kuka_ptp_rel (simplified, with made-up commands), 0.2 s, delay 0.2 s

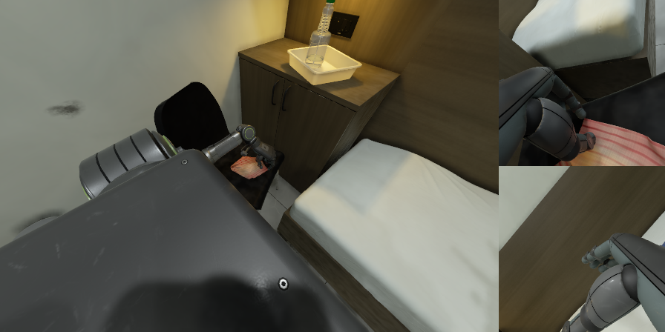R joints 2 51 93 146 -10 -10, 669 -518 761, 65 76 -1, 75 -65 13, 114, tips 18 -13 147, 25 124 148, 5 125 149, -15 125 145, -33 123 122. L joints 7 37 91 65 -74 -52, 537 423 460, -1 0 -100, -61 79 0, 13, tips 18 -34 148, 18 -78 149, 7 -52 89, -12 -48 79, -26 -46 71. Torso joints 481. Camera 102 56 1202, 40 46 -79, 76 -66 0

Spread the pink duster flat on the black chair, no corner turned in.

L: PTP_REL {A1 0.16, A2 -0.17, A3 -0.42, A4 -0.09, A5 0.06, A6 -0.28}
